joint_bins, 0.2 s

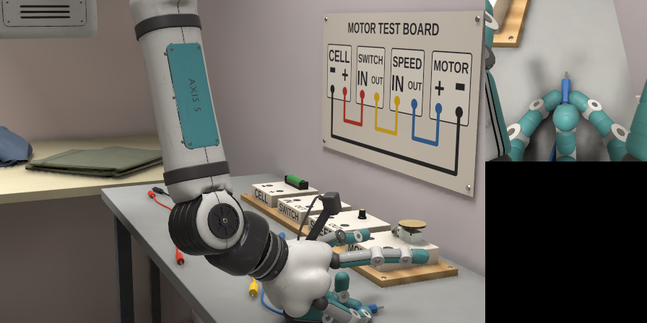R joints 73 86 76 -88 -54 166, 418 -487 11, 83 3 -55, -43 -60 -68, 77, tips 0 -107 137, 111 -36 129, 7 7 143, 13 -18 93, -10 -6 144. Torso joints 872. Base. Camera -40 -1259 383, 35 92 -20, 93 -36 -1

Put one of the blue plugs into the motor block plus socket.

128 124 132 128 128 127 99 128 128 128 128 128 128 128 128 128 128 129 129 128 128 128 128 128 128 128
